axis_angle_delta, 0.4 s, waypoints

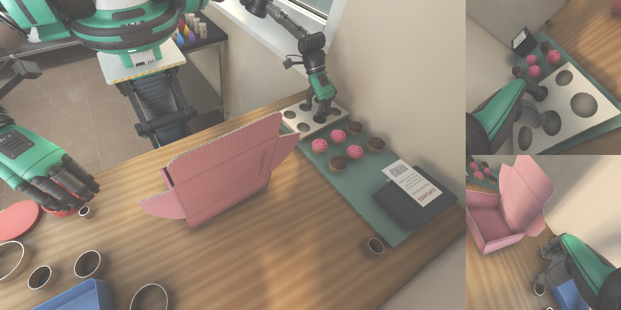R 508 -222 1050, 11 6 -99, 84 53 13, 40, tips 15 19 124, 21 74 126, 4 74 125, -13 75 122, -28 77 109. L 449 455 882, 0 1 -100, -100 -2 0, 21, tips 15 -33 124, 23 -66 125, 7 -70 125, -10 -42 56, -22 -42 51. Base. Camera 807 -61 1397, -52 28 -81, 48 88 0

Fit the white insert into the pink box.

right position: 0.0 0.0 0.0; thumb: 0.0 0.0 0.0; index: 0.0 -0.1 -0.1; middle: 0.0 0.0 0.0; ring: 0.0 0.0 0.0; little: 0.0 0.0 0.0
left position: 0.5 -2.5 4.9; rotation: 0.37 -0.92 -0.15 0.2; gripper: 0.6; thumb: 0.1 -0.7 -0.2; index: 0.0 0.3 -0.1; middle: -0.1 0.3 0.0; ring: 0.0 -0.1 -0.1; little: 0.0 0.0 0.0
base: 0.0 0.0 0.0
